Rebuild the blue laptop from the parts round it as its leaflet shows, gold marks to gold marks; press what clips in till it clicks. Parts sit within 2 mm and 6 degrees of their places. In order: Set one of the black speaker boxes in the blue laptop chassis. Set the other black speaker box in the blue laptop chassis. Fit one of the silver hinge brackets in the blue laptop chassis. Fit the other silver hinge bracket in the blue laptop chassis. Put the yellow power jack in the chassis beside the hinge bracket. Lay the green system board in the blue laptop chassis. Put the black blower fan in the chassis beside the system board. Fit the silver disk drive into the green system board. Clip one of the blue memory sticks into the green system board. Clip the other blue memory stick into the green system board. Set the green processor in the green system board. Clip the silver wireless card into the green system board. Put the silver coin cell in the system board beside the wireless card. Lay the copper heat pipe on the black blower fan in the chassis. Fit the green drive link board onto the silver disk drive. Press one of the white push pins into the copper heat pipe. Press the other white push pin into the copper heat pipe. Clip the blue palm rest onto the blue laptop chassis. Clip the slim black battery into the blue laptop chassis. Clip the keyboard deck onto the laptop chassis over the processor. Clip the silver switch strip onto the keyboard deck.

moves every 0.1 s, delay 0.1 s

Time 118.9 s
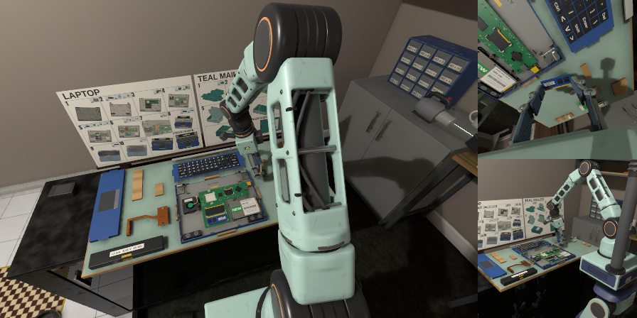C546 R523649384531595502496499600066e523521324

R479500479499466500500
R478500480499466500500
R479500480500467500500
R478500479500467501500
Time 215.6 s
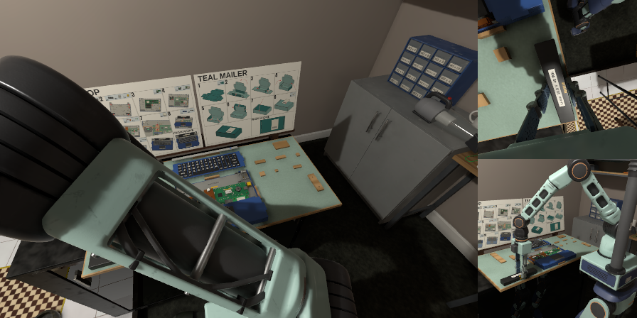C546 R423656310500600500528500404041e471521274

R508478509
R517476519
R527479531
R535486541
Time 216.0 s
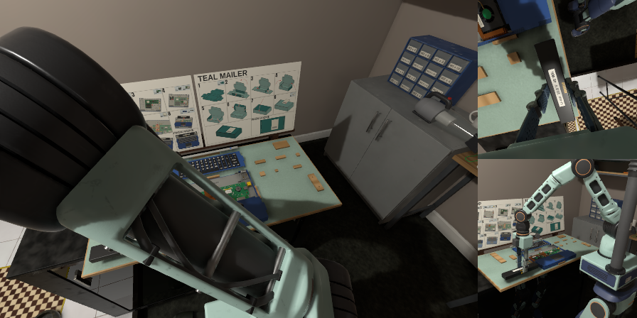C546 R427648314500600500528500404041e476517274

R540493545
R541497546
R541499547
R542499548
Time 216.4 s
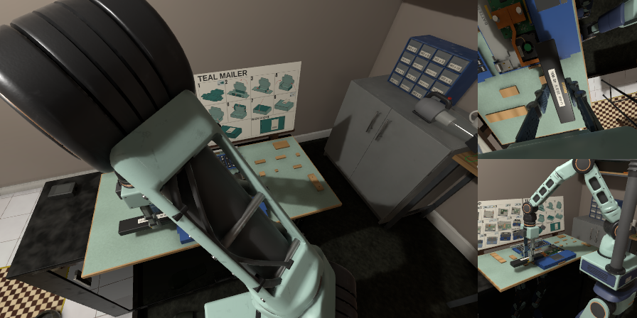C546 R444644333500600499528499404041e483514284

R541499547
R542499548
R542500548
R540500546
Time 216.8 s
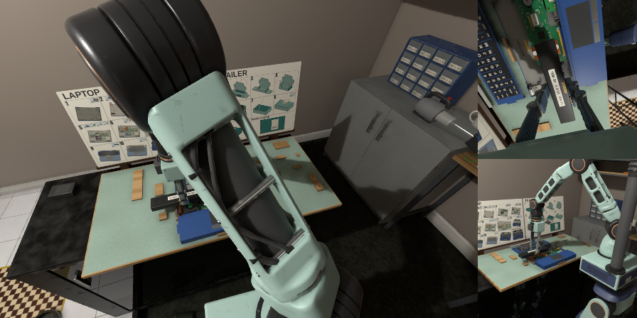C546 R461644354500600499528499404041e488515295

R536501542
R530505534
R524510526
R516512517
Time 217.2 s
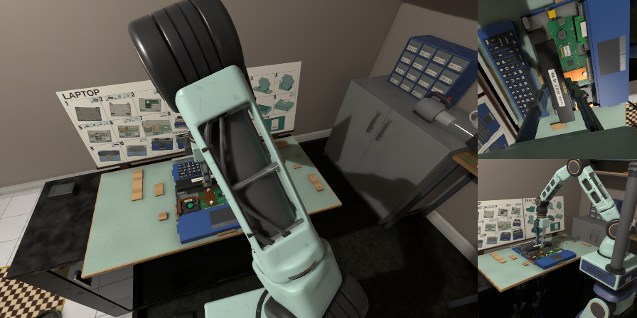C546 R477646372500600499528499404041e493519307

R507511508
R502508503
R500504501
R500501500
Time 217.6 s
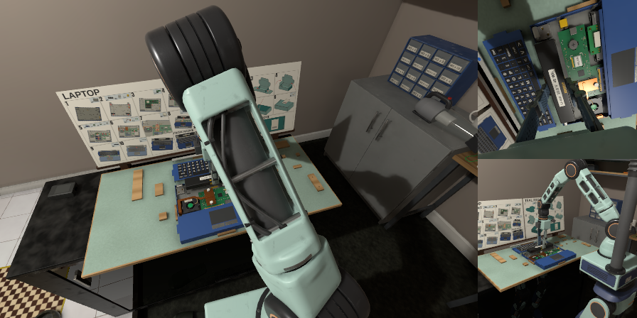C546 R482651377500600500528500404041e493522312

hold
hold
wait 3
R499500499499499502500
R499501498499499504500
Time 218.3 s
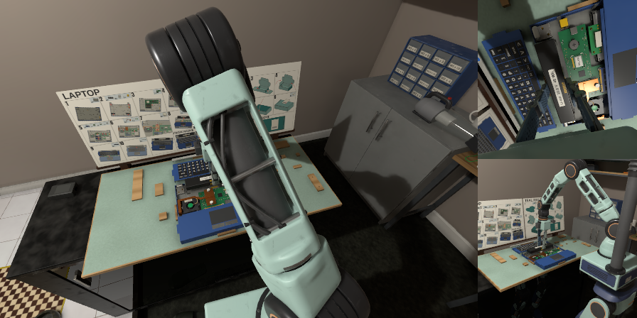C546 R482651377500600500528500404041e493523313

R500502498499500504500
R501502499
R501502500499500501500
R501501500
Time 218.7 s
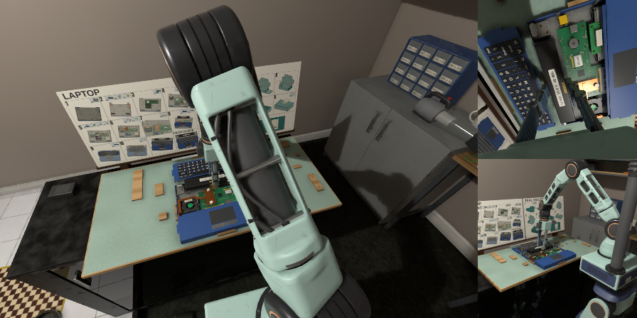C546 R482652376495600498529500404041e495522314

R503500501
R503500501
R501501500501500499500
R500502500501500497500
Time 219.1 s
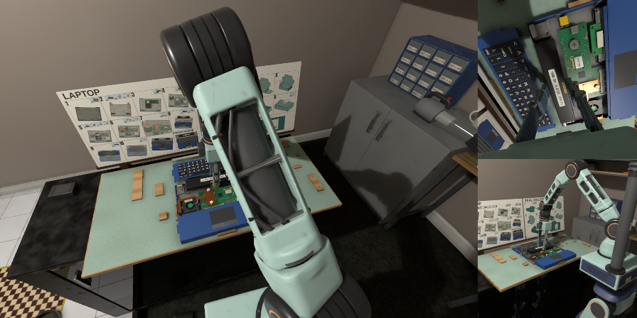C546 R482653377495600497529499404041e496523315

R499503499501500496500
R499503499501500497500
R499502499
hold
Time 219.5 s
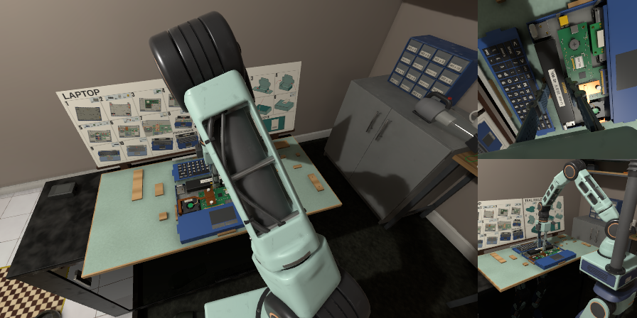C546 R482654376500600499529499404041e493524314

hold
R500502500
R500503500
R500505500
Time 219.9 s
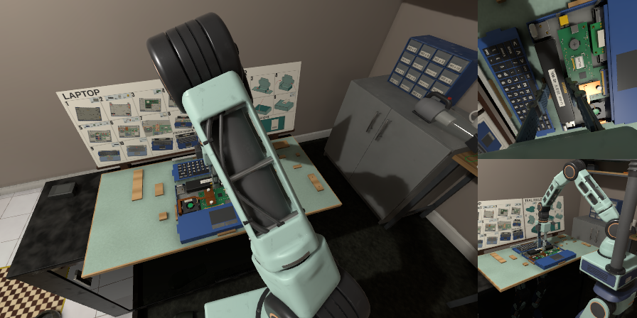C546 R482655377500600500529500404041e492524314

R500506500
R500508499
R500509499
hold
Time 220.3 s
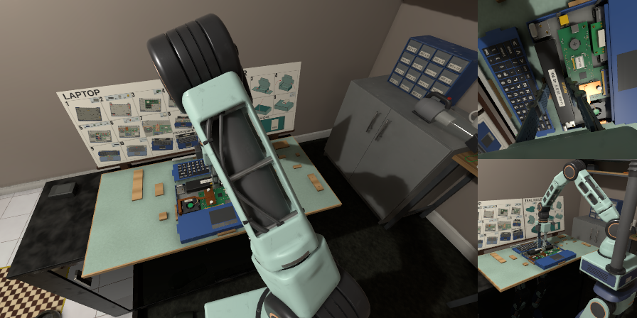C546 R482655377500600500529500404041e492524315

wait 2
R500504499
R500502499500500500513
R500501499
hold
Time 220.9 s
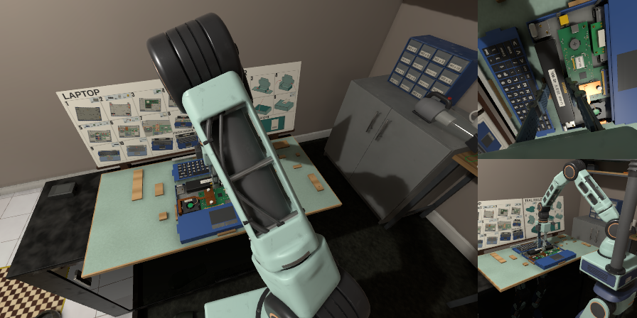C546 R482655376500600500529500404043e492524314

hold
hold
hold
R500496501
R499491502500500500540
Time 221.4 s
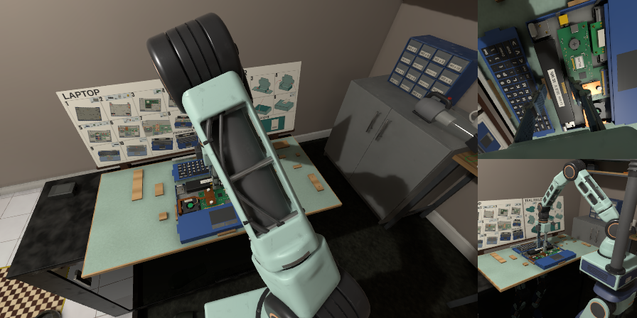C546 R482655376500600500529500404054e492524314

R496487511
R492486522
R488491533
R486497538
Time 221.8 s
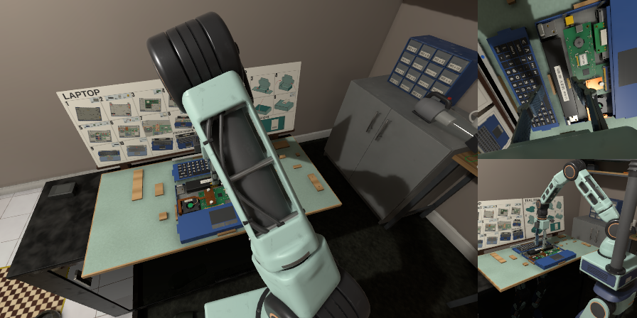C546 R480650381500600500529500404074e492524315

R486502536
R489506529
R493508518
R497508509
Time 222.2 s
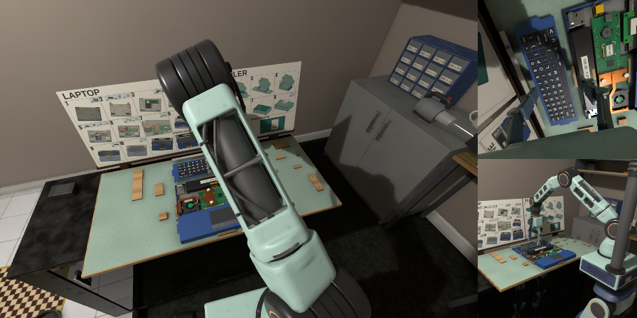C546 R474650396500600499529499404094e489535323

R499506503
R500504501
R500502500
hold
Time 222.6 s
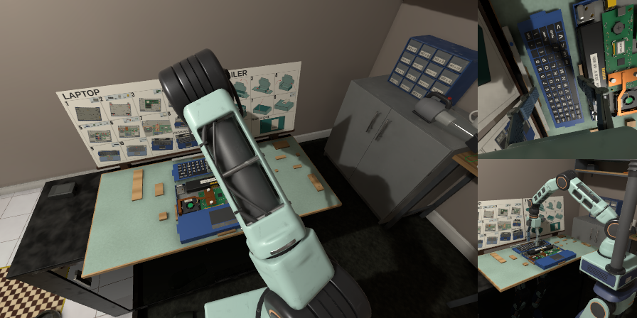C546 R474653398500600500529500404094e489538325

hold
hold
hold
R500504500
R500508499500501499500
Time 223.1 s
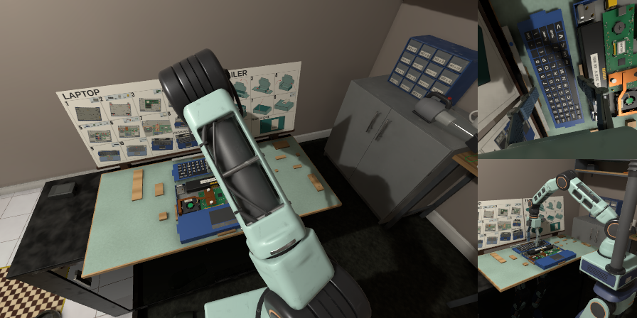C546 R474653398500600500529500404094e489537325

R500510499
R500509500
R500507500
R500504500
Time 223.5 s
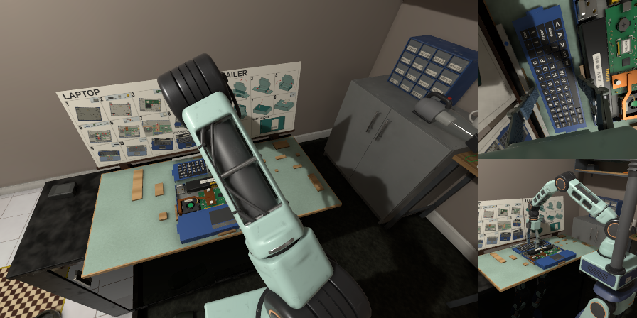C546 R474657398501600500528499404094e488539326

R500502500
hold
hold
hold
R500500500500500500488
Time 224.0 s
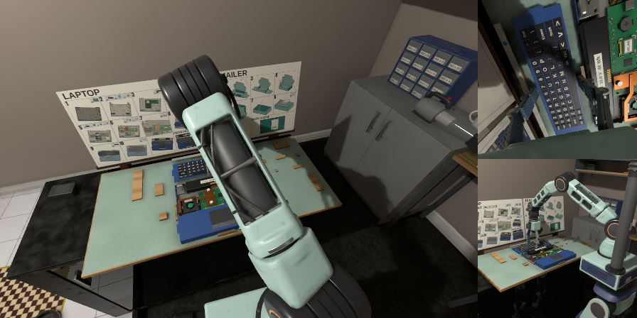C546 R474658398501600500528499404094e488540326

hold
hold
hold
hold
